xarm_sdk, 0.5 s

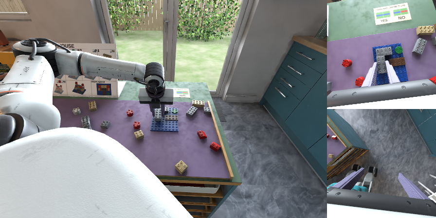R 360 -270 347, 0 0 -100, 0 -100 0, 128. L 436 443 53, 24 24 -94, 71 -70 0, 30. Base. Head 48 41. Camera 127 63 504, 51 56 -66, 74 -67 0
right.set_servo_cartesian([360.5, -269.7, 347.1, -179.9, 0.0, 0.0])
right.set_gripper_position(850)
left.set_servo_cartesian([435.9, 442.9, 53.2, 180.0, -20.1, 45.2])
left.set_gripper_position(201)
base.move(0.0, 0.0, 0.0)
head.move(48.0, 41.0)

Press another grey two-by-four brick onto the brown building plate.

left.set_servo_cartesian([436.7, 443.6, 34.1, 180.0, -20.1, 45.2])
left.set_gripper_position(9)
head.move(47.9, 41.0)
